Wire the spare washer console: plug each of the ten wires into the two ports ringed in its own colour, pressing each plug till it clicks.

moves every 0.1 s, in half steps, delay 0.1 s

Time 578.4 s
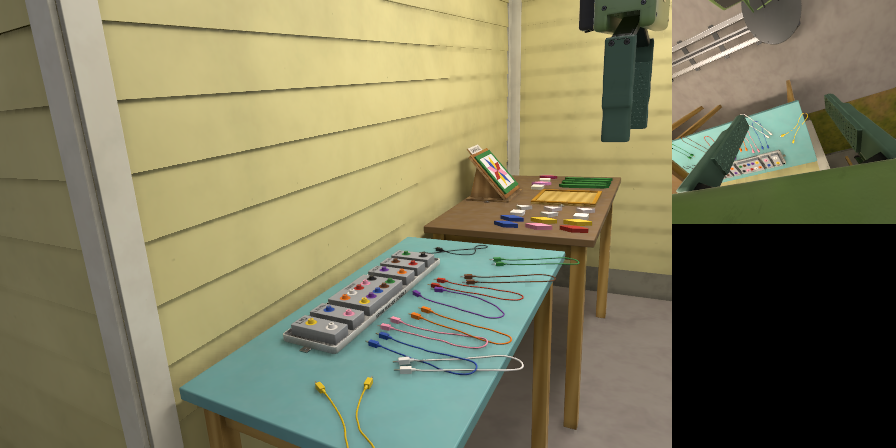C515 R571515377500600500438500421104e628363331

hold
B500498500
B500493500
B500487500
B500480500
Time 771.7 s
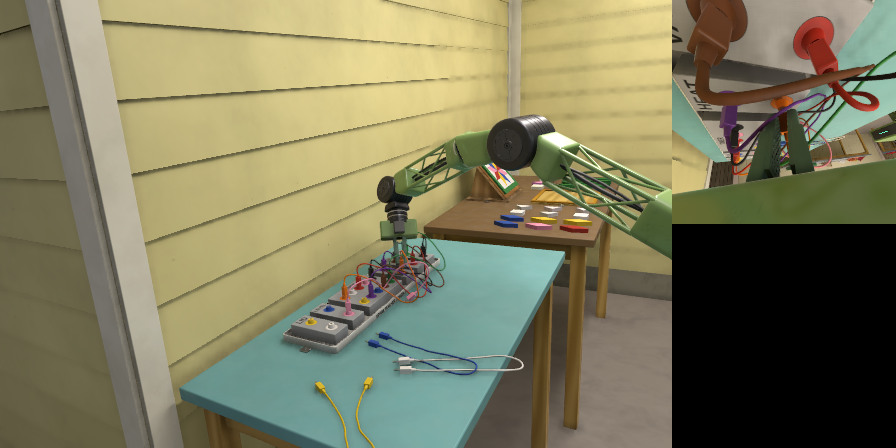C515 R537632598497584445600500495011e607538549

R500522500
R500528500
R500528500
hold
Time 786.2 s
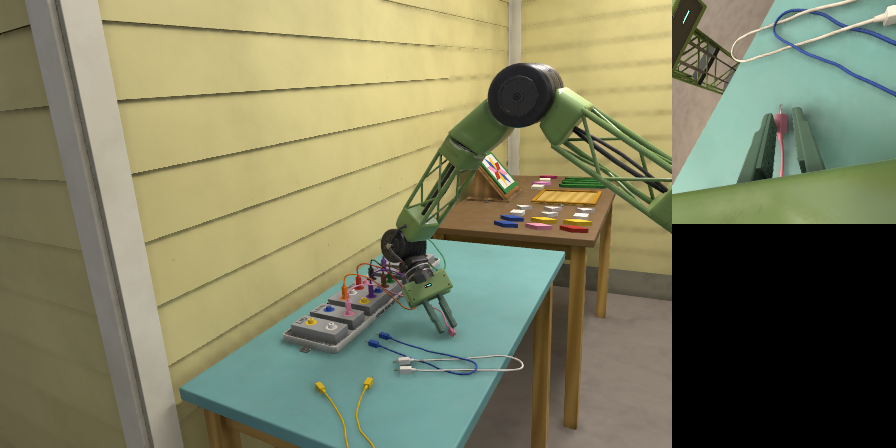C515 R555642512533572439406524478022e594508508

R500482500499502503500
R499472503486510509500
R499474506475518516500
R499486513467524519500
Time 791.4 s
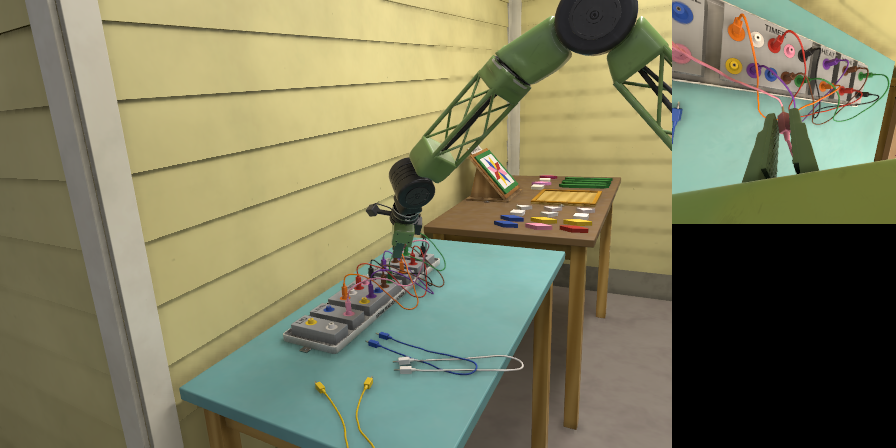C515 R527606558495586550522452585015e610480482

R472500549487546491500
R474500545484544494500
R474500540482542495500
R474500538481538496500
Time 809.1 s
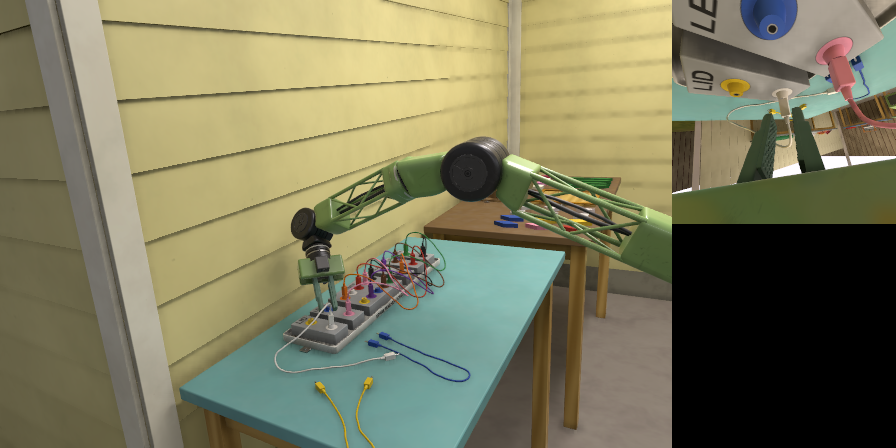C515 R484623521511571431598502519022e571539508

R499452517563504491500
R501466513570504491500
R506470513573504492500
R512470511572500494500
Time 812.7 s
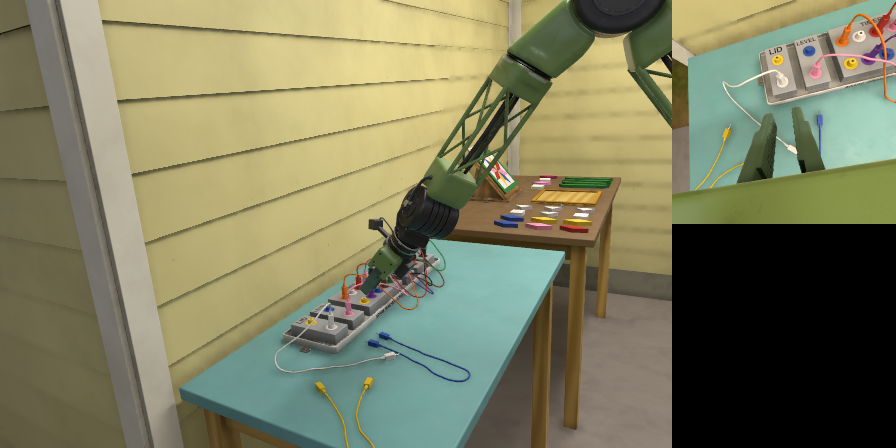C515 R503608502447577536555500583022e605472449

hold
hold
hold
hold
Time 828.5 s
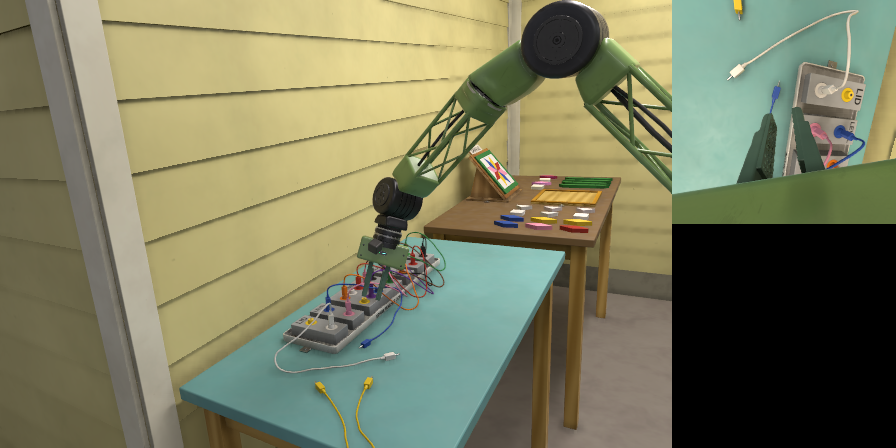C515 R508621515465589471408472527022e599489484

R496520498433532507500
R497522499436530507500
R498524501442528509500
R498528501450522508500
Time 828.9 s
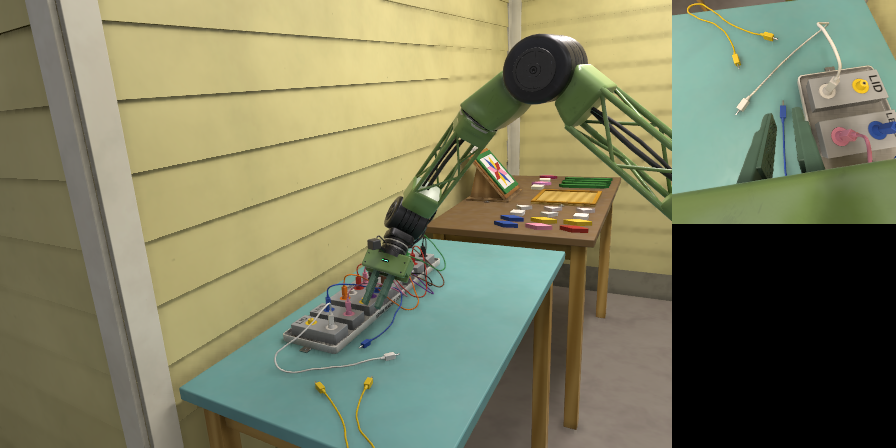C515 R507625515450566443419488558022e597501499

R498534501465516505500
R500536500479508501500
R502520499491504501500
hold
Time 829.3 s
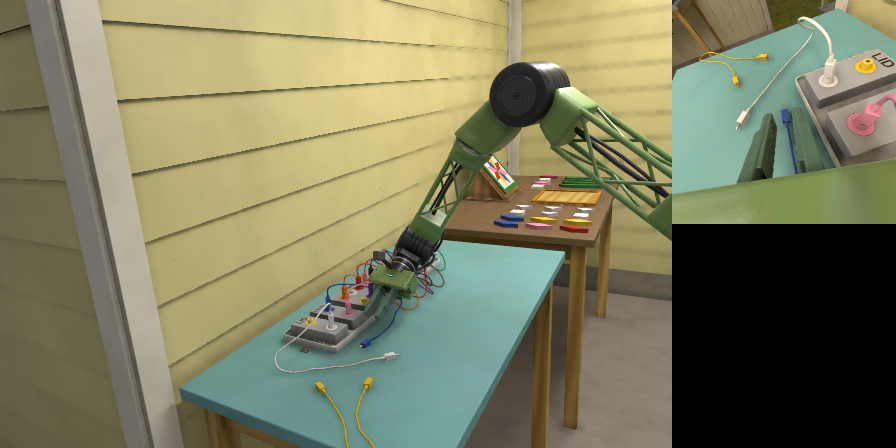C515 R507632515442550436426500567022e595510506

R502500499500500500500
hold
hold
hold
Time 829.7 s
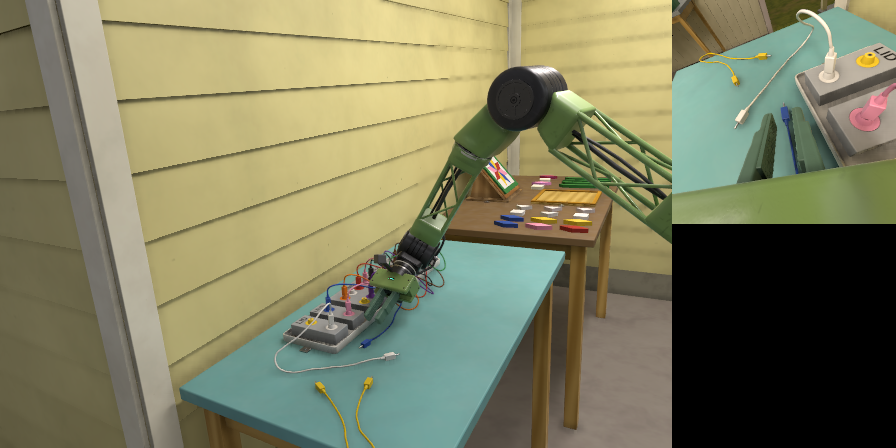C515 R507633515442550436426500567022e595510506

hold
hold
hold
R489512483
R478526469
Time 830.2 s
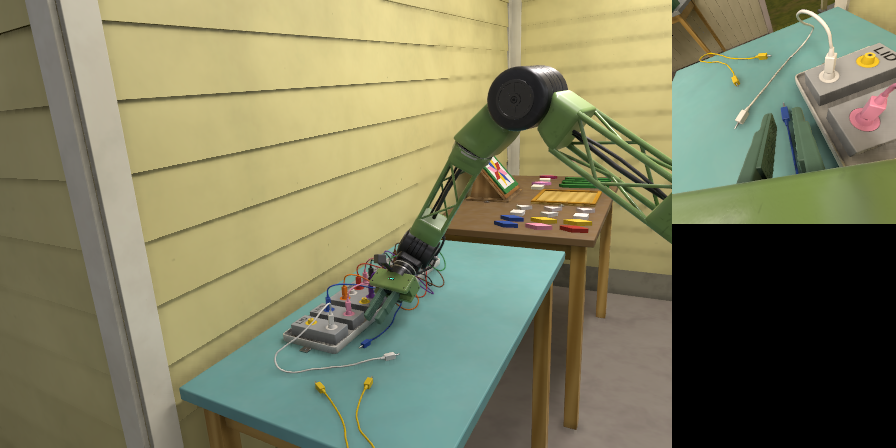C515 R506633514442550436426500567022e594510506

R474538467503500501500
R480538472
R485532481500500500500
R492526491499500498500
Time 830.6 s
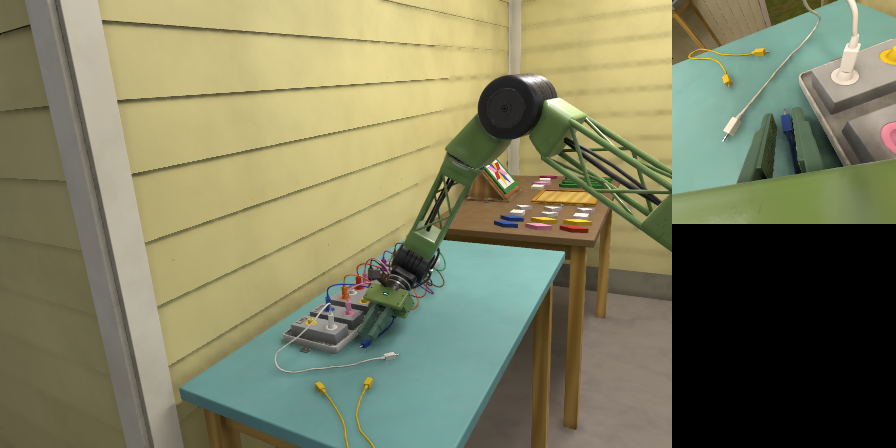C515 R501641507442550436426499567022e588515504

R498514497
hold
hold
R500500500500500500478
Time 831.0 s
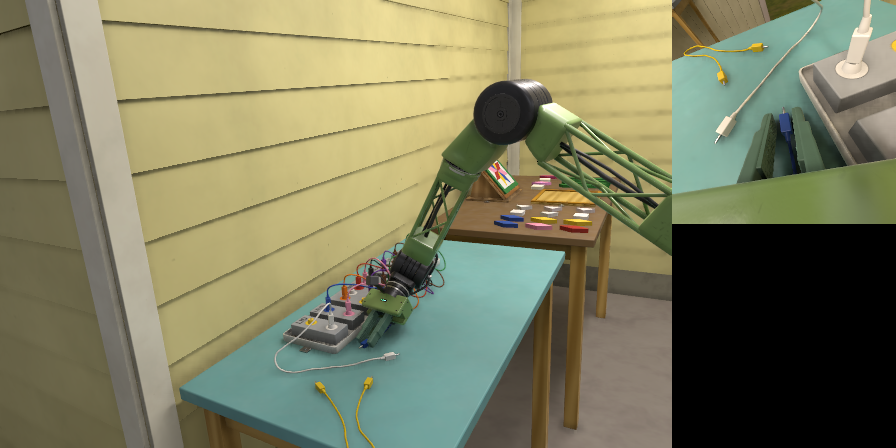C515 R501643507442550436426500567022e587516505

hold
hold
hold
hold
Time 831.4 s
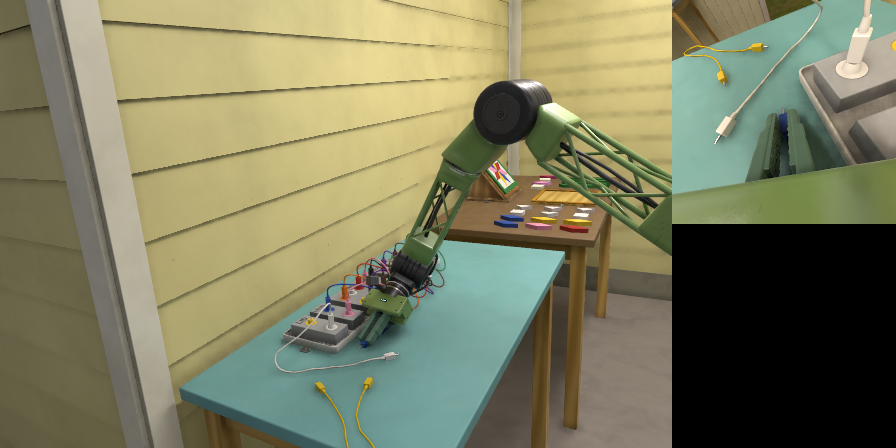C515 R501643507442550436426500567011e587516505

hold
hold
hold
R500472500501500502500
R500442500502498499500
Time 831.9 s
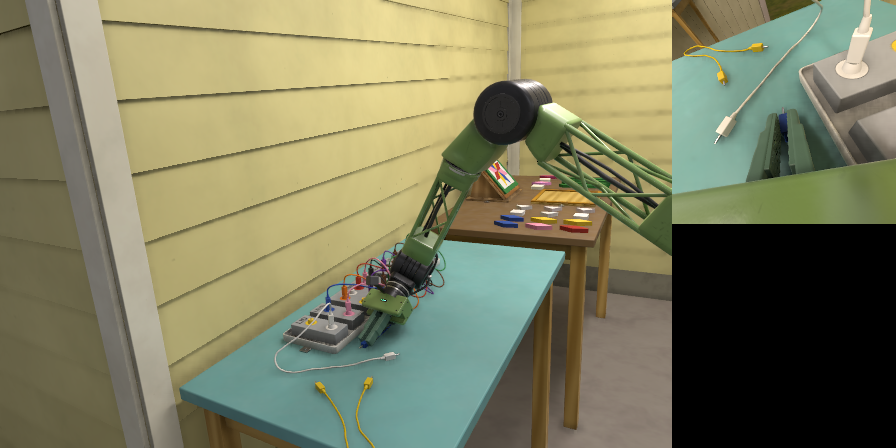C515 R501643507442550436426500567011e588514504

R502418499500494488500
R502412499497490476500
R503408501497488466500
R503410505501488461500
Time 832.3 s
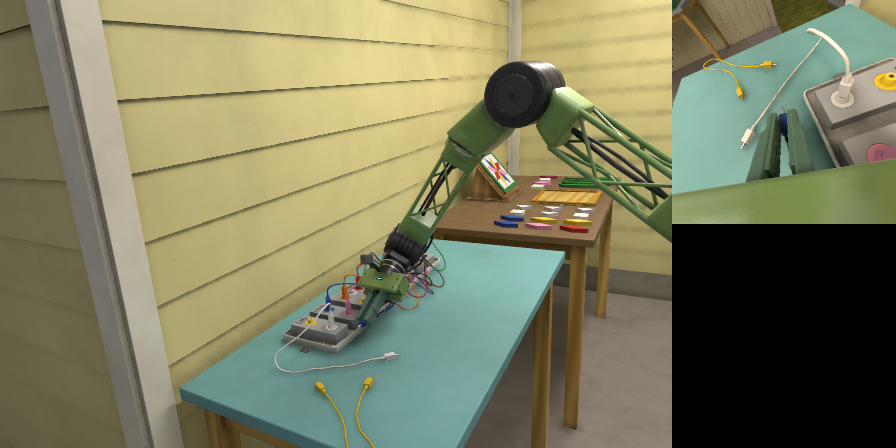C515 R501625507451556433423509563011e593504497

R503420524507494455500
R507434548513502454500
R511458569517510452500
R513480584520514449500
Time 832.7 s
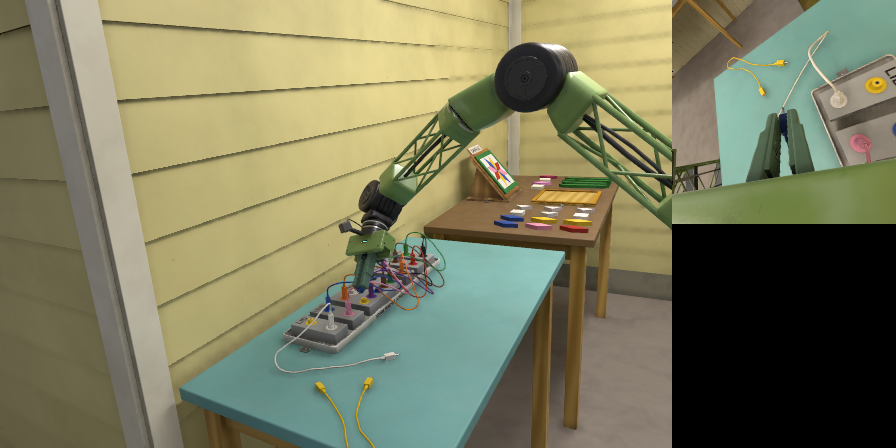C515 R503608514475573436429531563011e594500493

R511494592523520450500
R511500592527524450500
R512500590530526450500
R512502590534530452500
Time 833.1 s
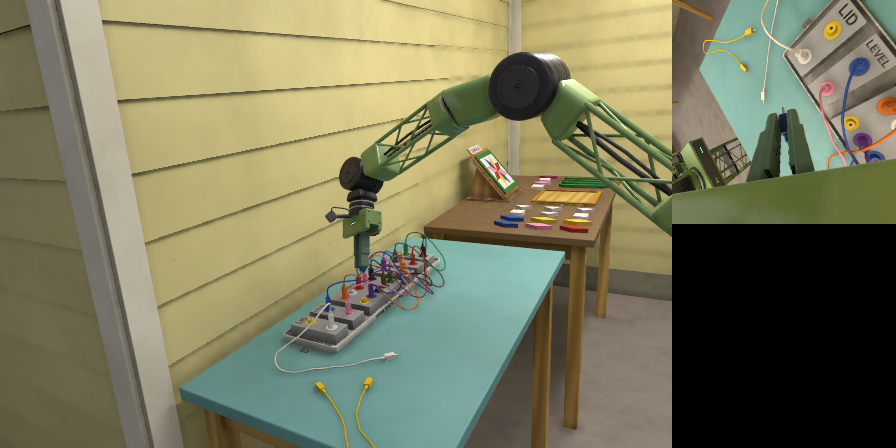C515 R506606534497588453455541579011e589507497

R514500589538534455500
R512502587540536458500
R510508586542536462500
R512516582543536463500
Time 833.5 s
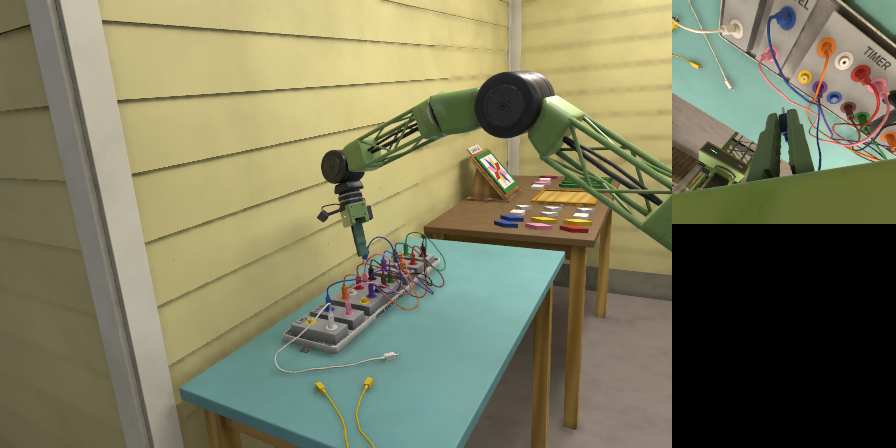C515 R509606554519595476490526596011e583515499

R511540566540534463500
R511566547534530464500
R513584525518518472500
R520582506501506483500
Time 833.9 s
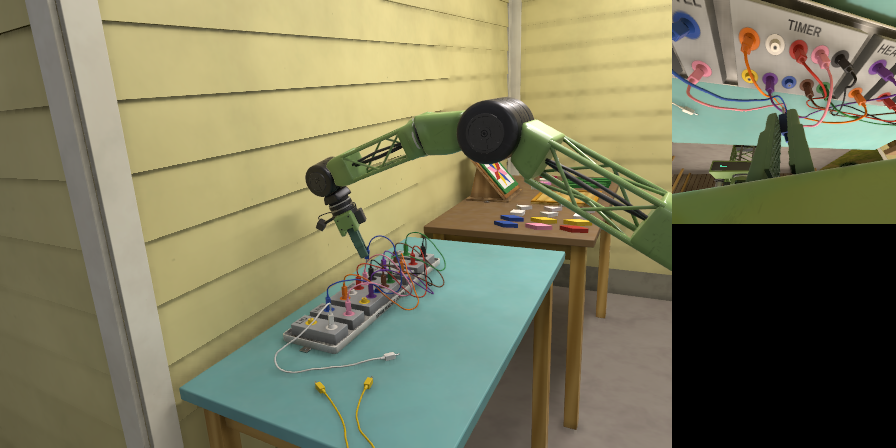C515 R511615567540591495517498599011e574530503

R527566497494502490500
R527546497496502493500
R518522498498502497500
hold
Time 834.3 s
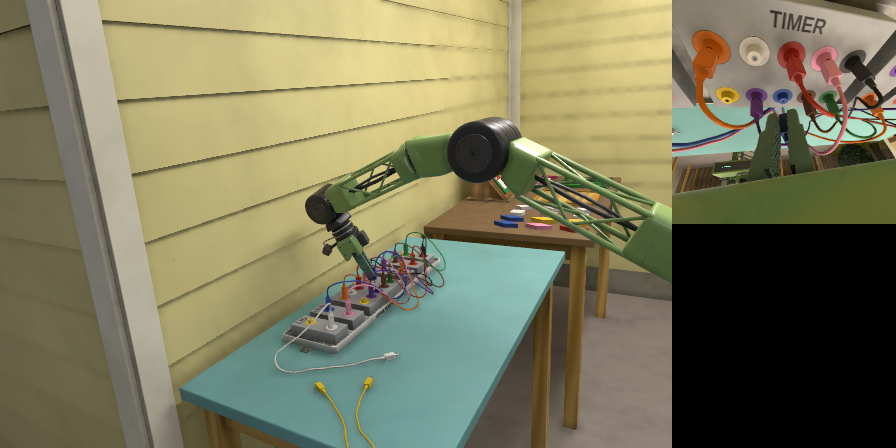C515 R517628567547588492519499598011e573534505

hold
hold
hold
R501506502
R501512502
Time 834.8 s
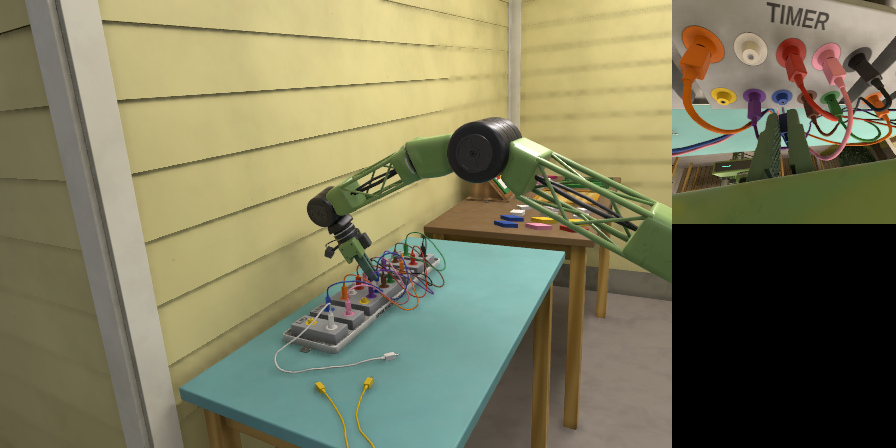C515 R517628567547588491519500598011e573534505

R501516502
R502516499
R502518499
R500520500
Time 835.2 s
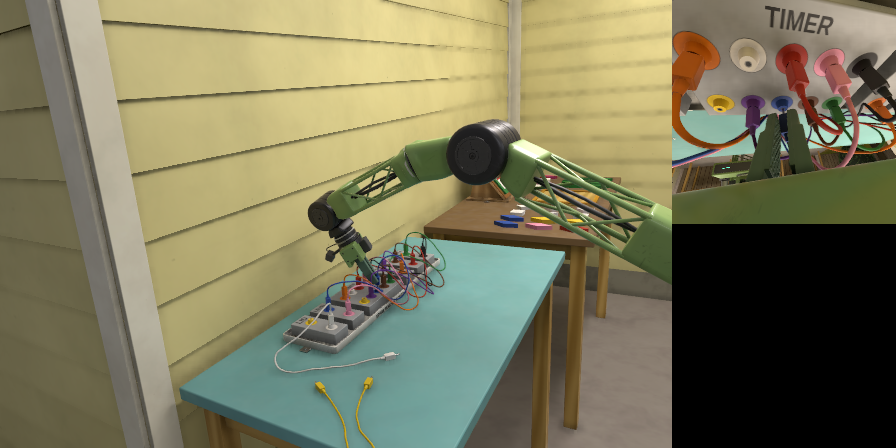C515 R517632567547588491519500598011e573535506

R500522500
R500524500
R500528500
R500528500
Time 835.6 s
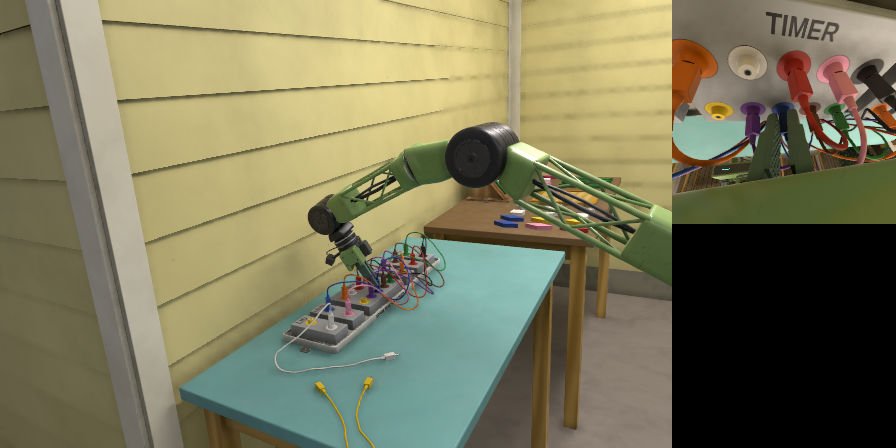C515 R517633567548587491519499598011e572537506

R500530500
hold
hold
R500514500
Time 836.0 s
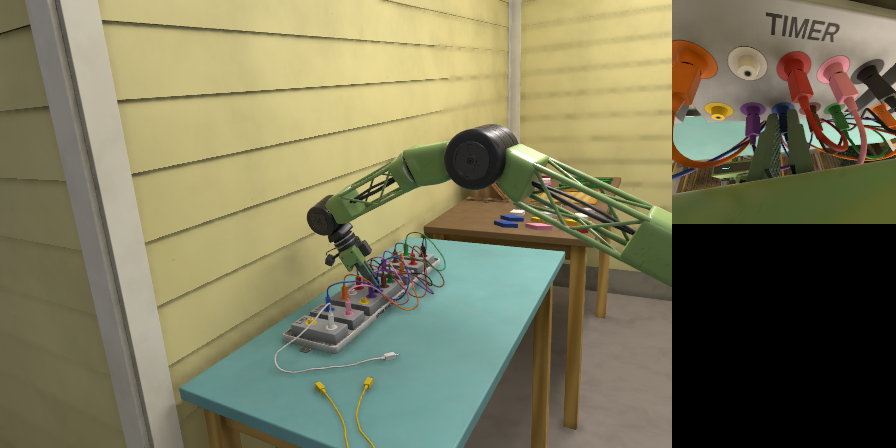C515 R517633567549587491519499598011e571538506

R500500500
R500496500
hold
hold
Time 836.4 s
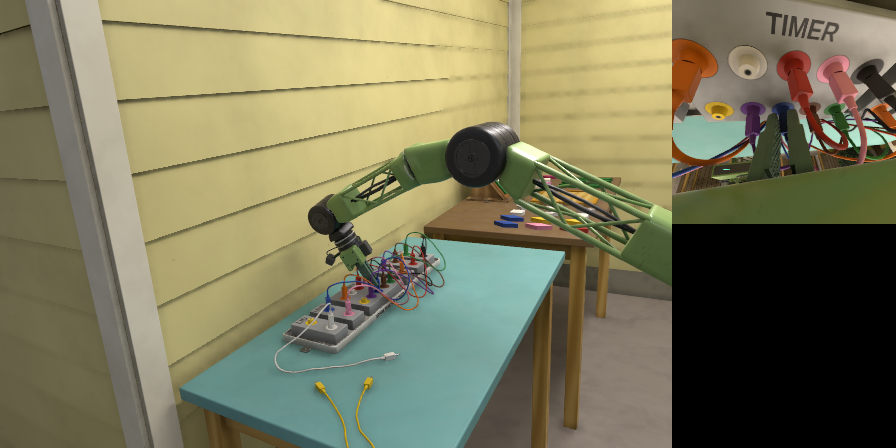C515 R517633567547588491519500598011e572536506

R500500500
hold
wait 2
R500500500500500500511
hold
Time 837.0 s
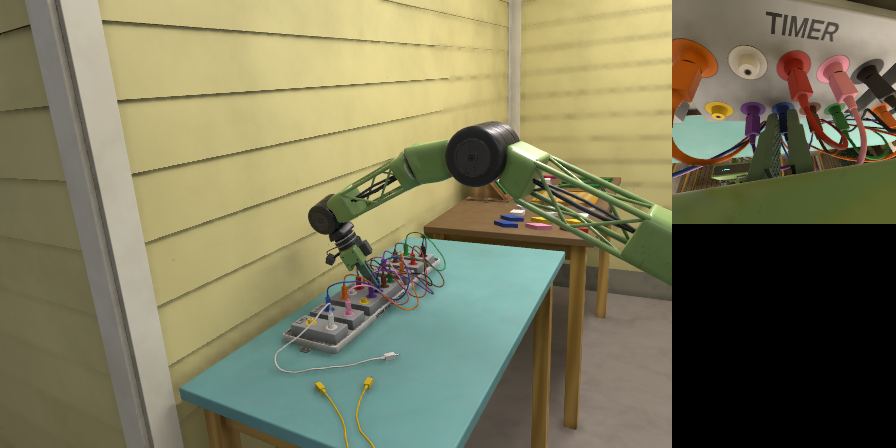C515 R517633567547588491519500598014e572536506

hold
hold
R496490500501500502500
R488462503503498505500
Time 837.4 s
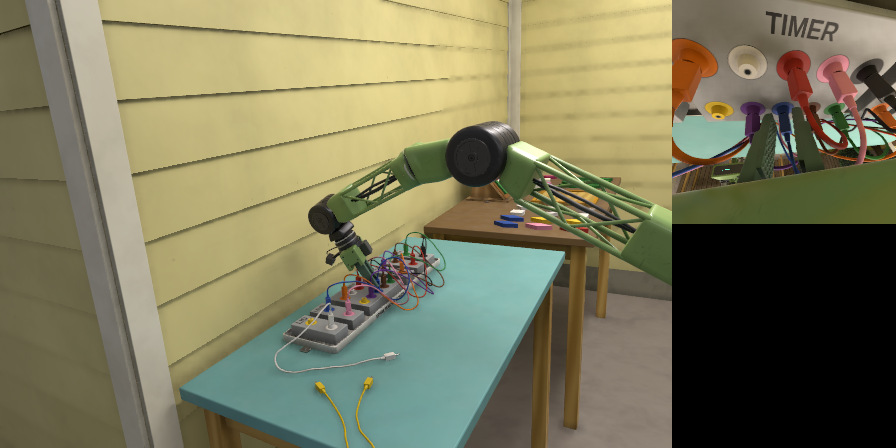C515 R517633567547588491519499598022e572536506

R482432505503492508500
R481412503499480510500
R483410496493464507500
R491422478485448502500
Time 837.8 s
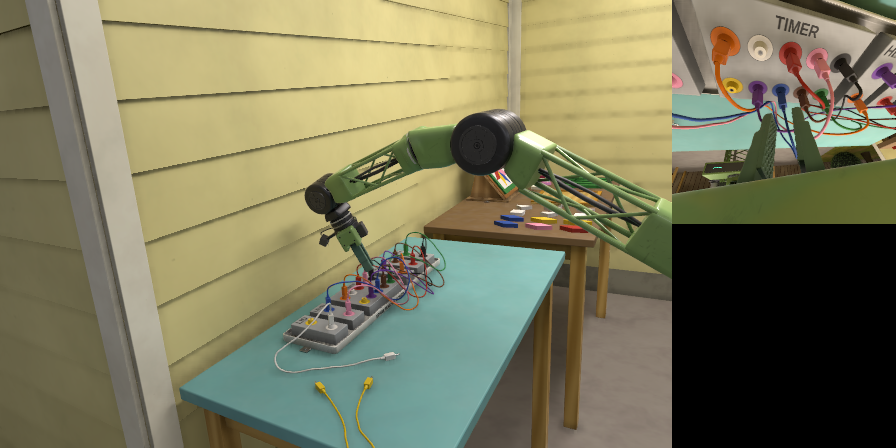C515 R513615567542591497504502600022e575527502

R494448461478438495500
R498470444473436491500
R499488434471438488500
R501498431469438484500
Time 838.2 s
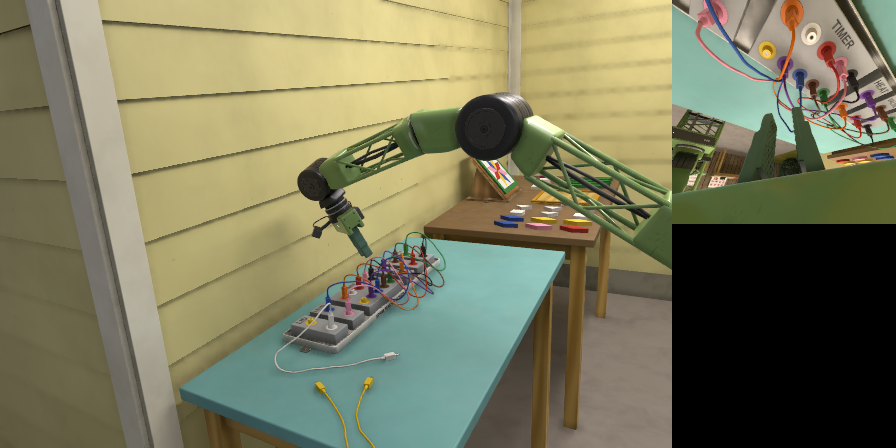C515 R512607556547588501458521588022e574520493

R501502431469438484500
R502504432466440484500
R502500432464440485500
R499504432463442483500
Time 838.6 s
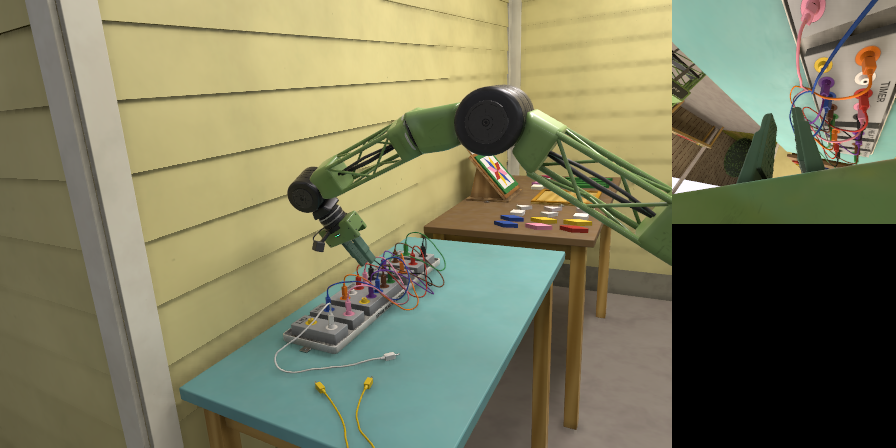C515 R512608541556583503428546552022e571517484

R502502432463442483500
R502504432463442483500
R503502434462444481500
R500500433461444480500
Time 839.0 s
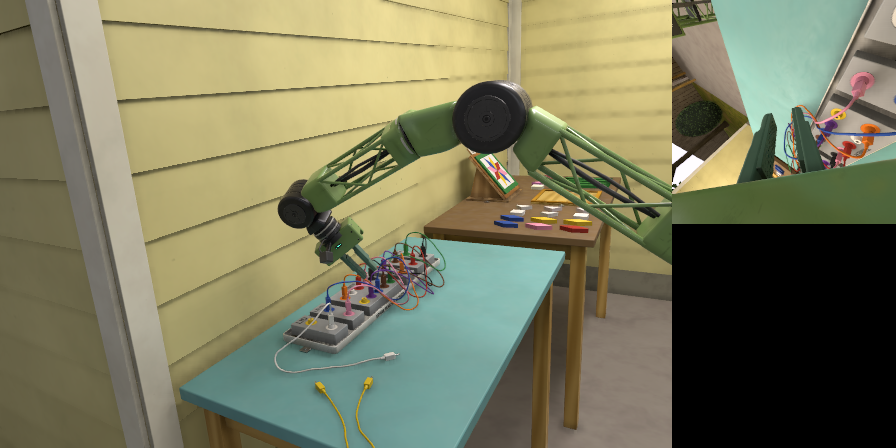C515 R513608526564576507423564503022e567515474

R500502436459444481500
R501502435458446479500
R501500435458448479500
R500502436458448479500
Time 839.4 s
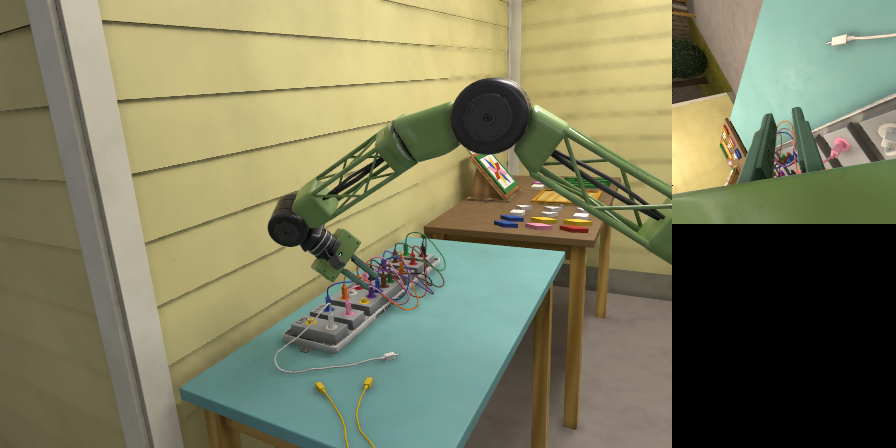C515 R513609512571569513443567453022e564514464

R500500436457448477500
R500506436456450476500
R500512441455450474500
R500524448454452472500
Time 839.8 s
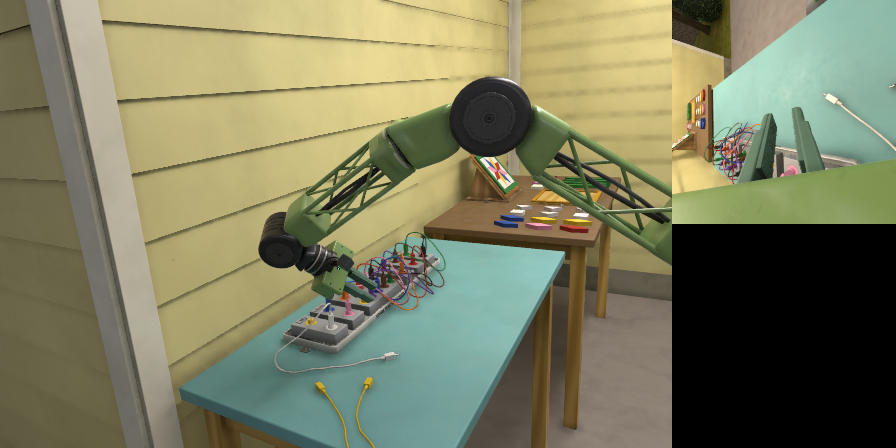C515 R513610498576562520480552417022e560514455

R498538459455456470500
R499552472455460470500
R499560484455464470500
R500558496460470474500
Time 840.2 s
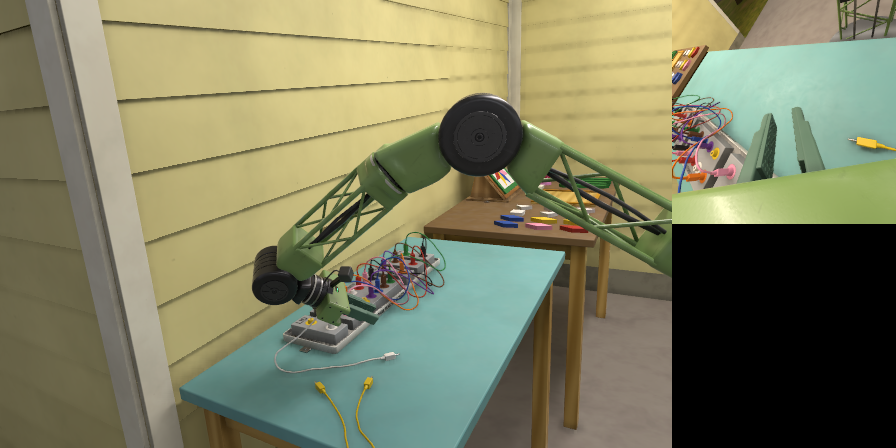C515 R513620492582552525517519403022e553522450

R498556501469480477500
R501552502480488484500
R500544500490494492500
R502520499496498498500
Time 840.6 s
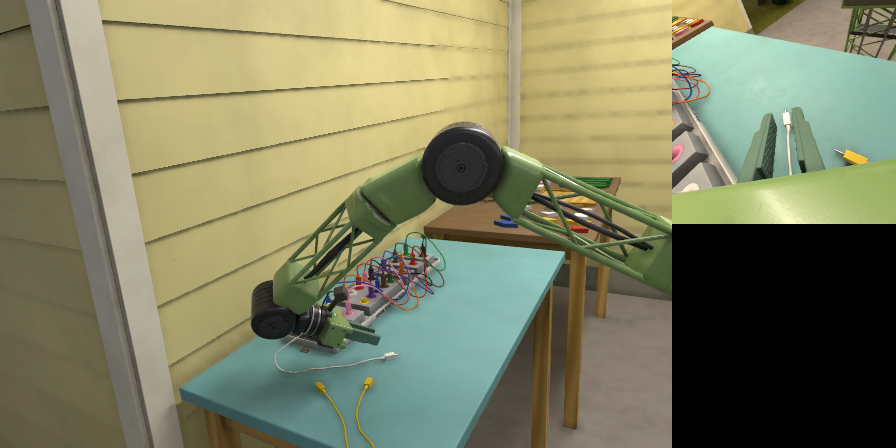C515 R512632492585546526529500404022e547532451

hold
hold
hold
hold
R499496529501504502500
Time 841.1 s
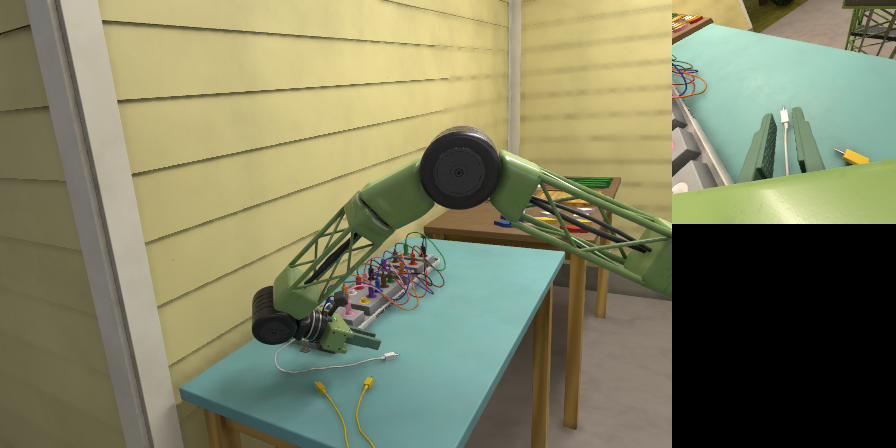C515 R513632492585546526529500404022e547532451

R503490560502508506500
R506486591504512510500
R507480604505516511500
R506484614503516512500
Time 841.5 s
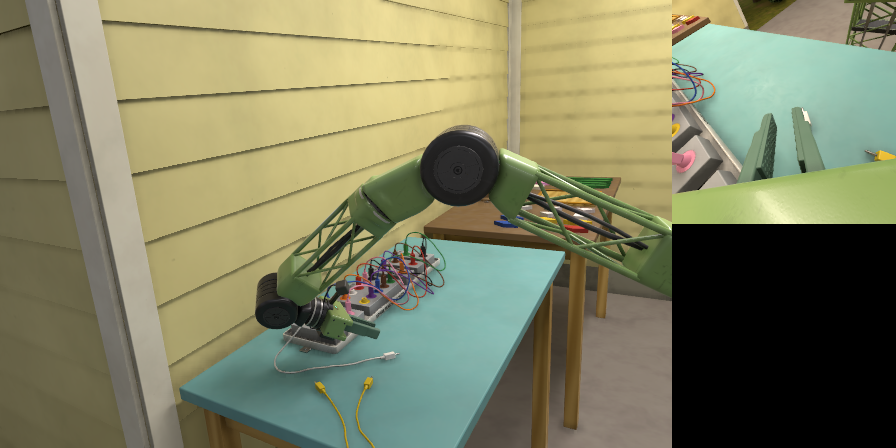C515 R513630506584550521522503403022e550533464

R507482619506516513500
R507480619507516515500
R506482622508514516500
R507482623508514516500
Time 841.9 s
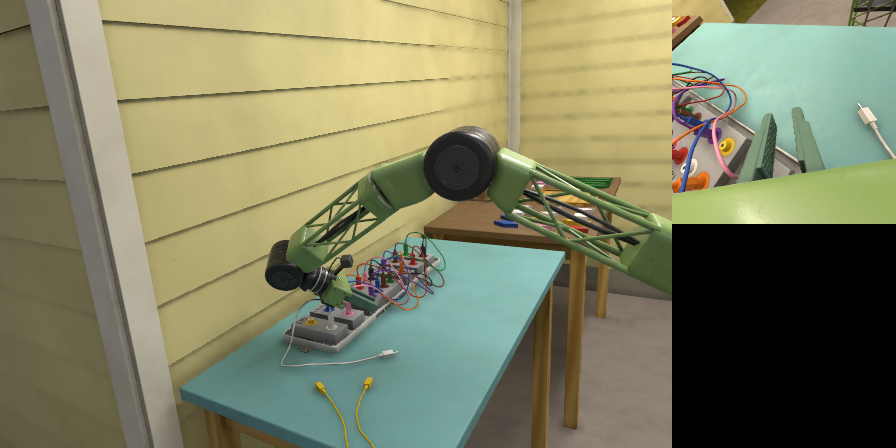C515 R515625532581558513510509401022e556536481

R505482620510514515500
R506476617511514517500
R505464608512512519500
R501438575511508517500
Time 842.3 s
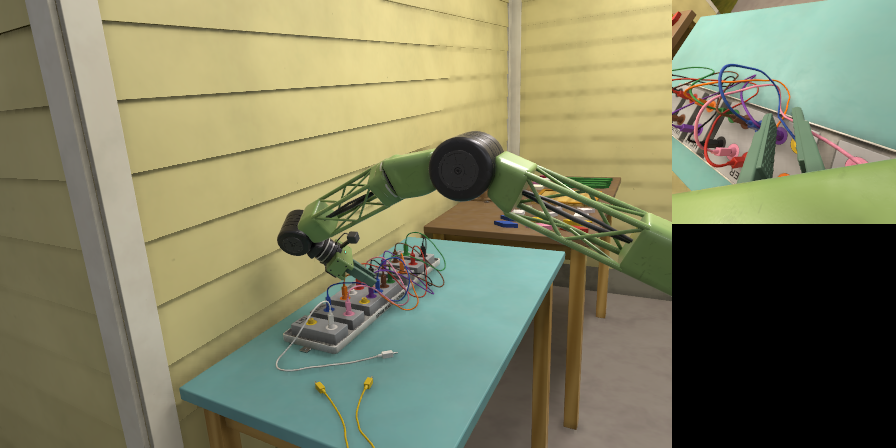C515 R516620558574567509497516401022e563540496

R495416529510502512500
R493428462505494504500
R493460410497490495500
R493488384492488488500
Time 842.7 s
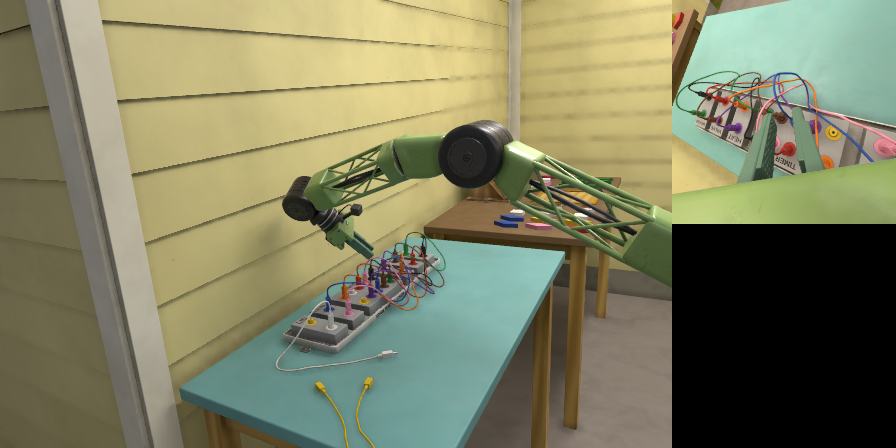C515 R516606559569571512496520402022e566529490

R495502380492486484500
R496508377492486484500
R496508377493486485500
R495506380493486485500
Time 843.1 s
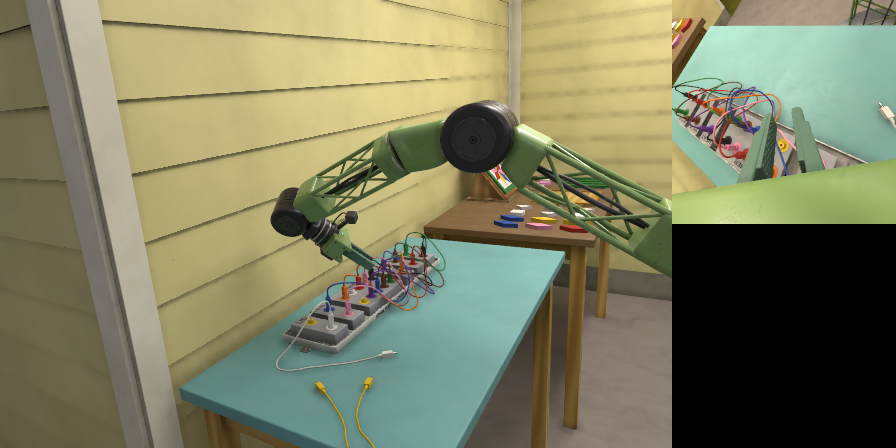C515 R514606533575564516509514401022e562521473

R494510378494484487500
R495512380494484487500
R494512383494486487500
R493540400493488485500
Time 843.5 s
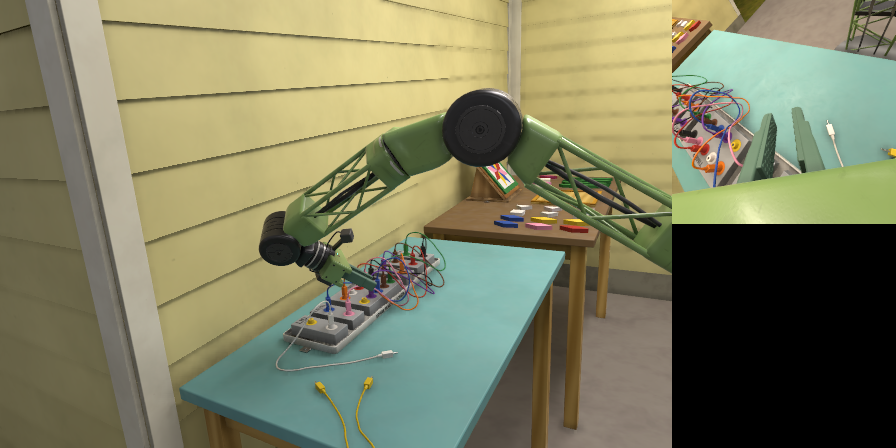C515 R513608506579557523522509403022e558517456

R496568419495490484500
R499582453495494484500
R500582481497498488500
R501572497496500490500
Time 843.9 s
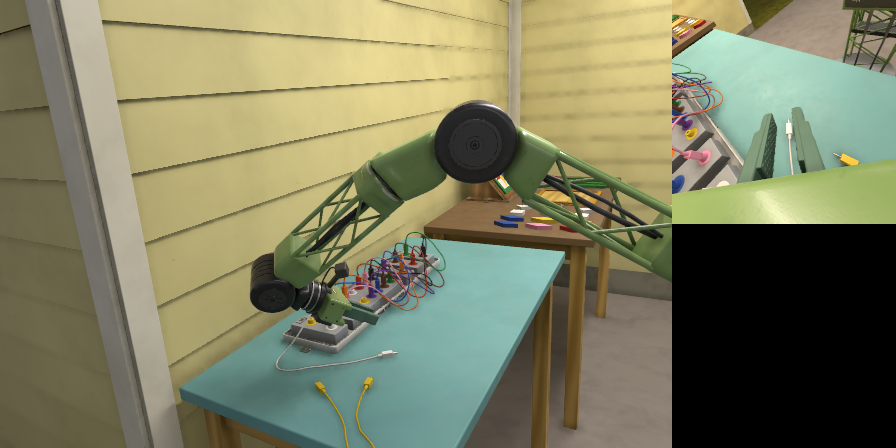C515 R512623492583548527529502404022e550527450

R500554500498500494500
R501528502
hold
R500498500
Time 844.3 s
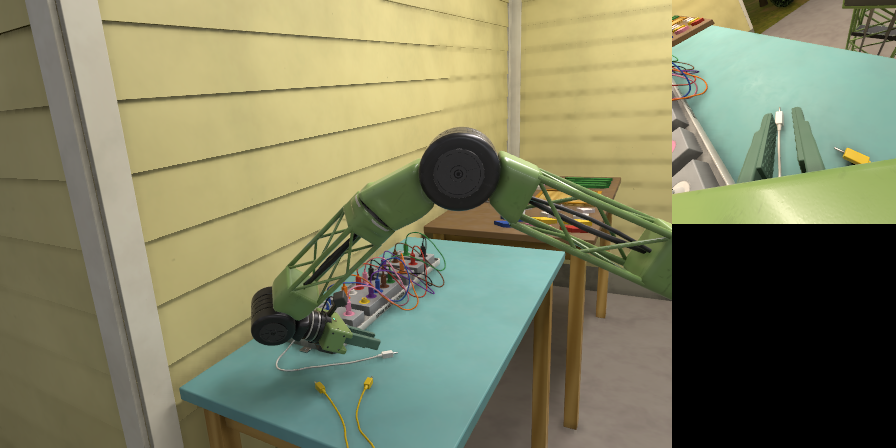C515 R512633492585545526529501404022e546533451

hold
R500500500499500498500
hold
hold
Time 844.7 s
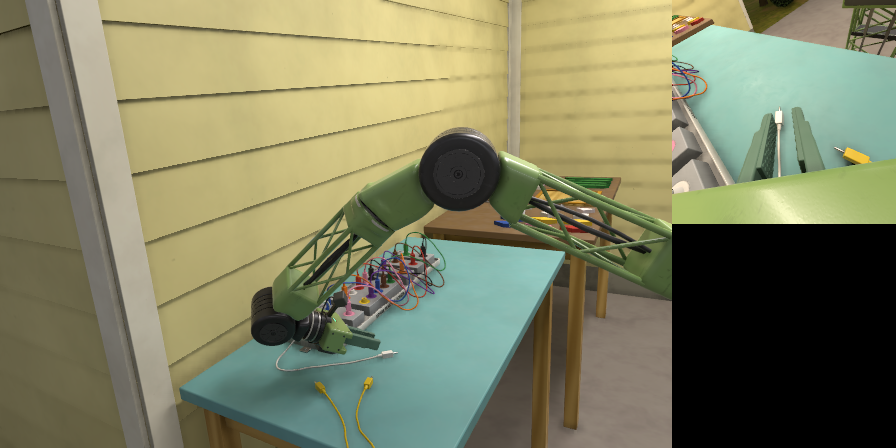C515 R512632492585545526529500404022e546533451

hold
R514510515500508507500
R530520528498516515500
R534532531498516515500
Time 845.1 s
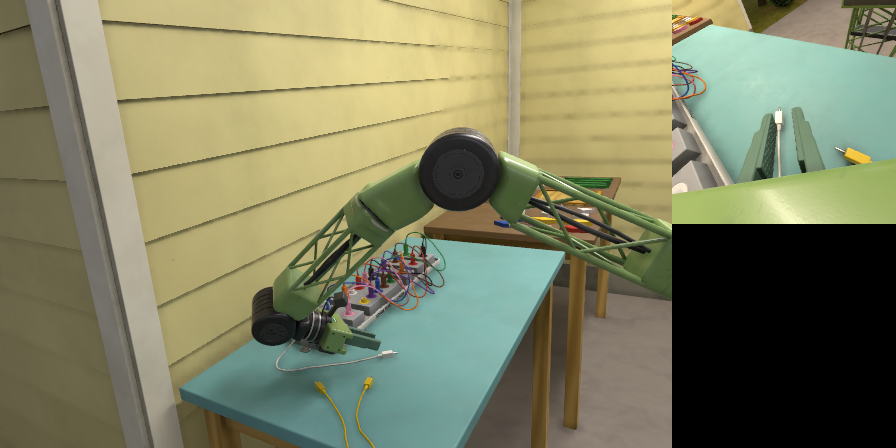C515 R514634494585548523525501403022e549531455

R526542519498514511500
R517544508
R509530504497504499500
R503516501
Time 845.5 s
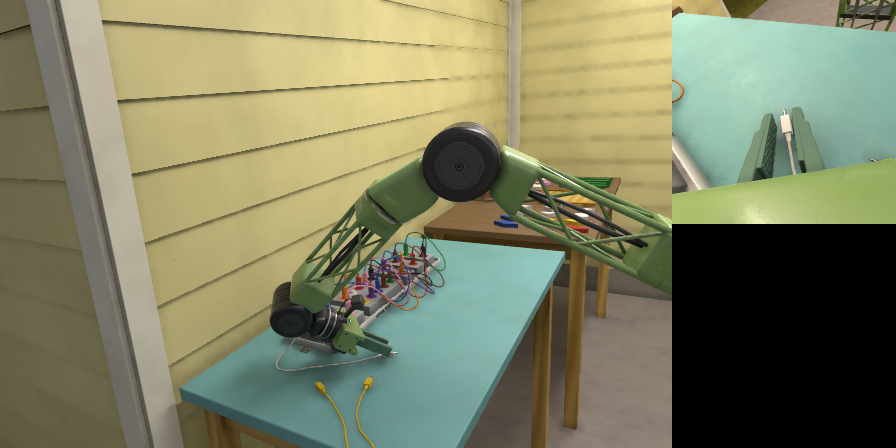C515 R520642497583554515517501401022e549533460

R501506502
hold
R500500500500500500478
hold
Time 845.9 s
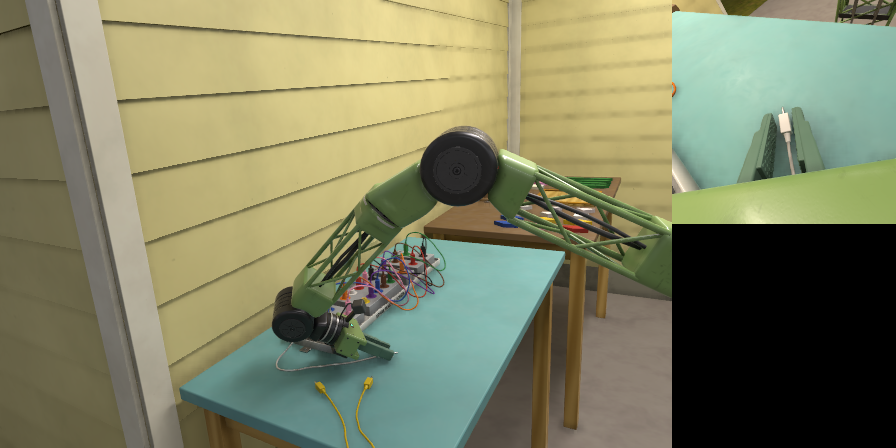C515 R520643497584553514516500401022e549533461

hold
hold
hold
hold
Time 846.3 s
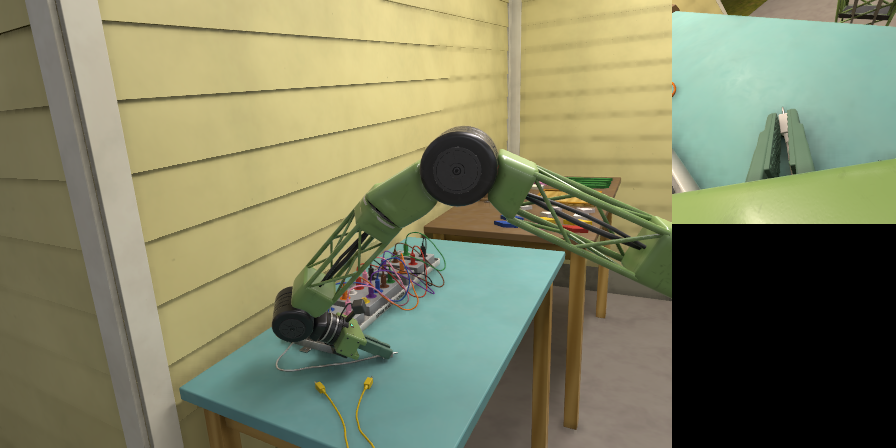C515 R520643497584553514516500401011e549533461

hold
hold
R499472506500500504500
R496442512494498509500
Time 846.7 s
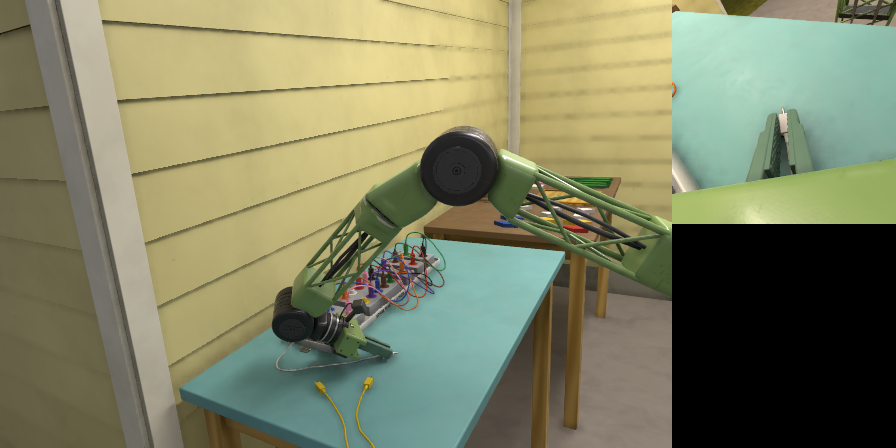C515 R520641498583554514517500401011e550532460

R496418517477494512500
R495414518458488512500
R496408519449482516500
R493410526444480519500
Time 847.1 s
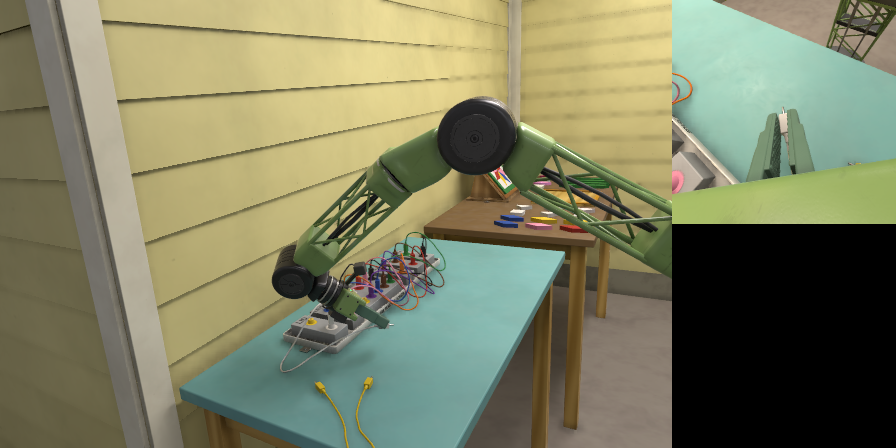C515 R519622502576565505526476407011e560518463

R489422538445478521500
R484438557447476524500
R480458572449476528500
R476478586450474529500
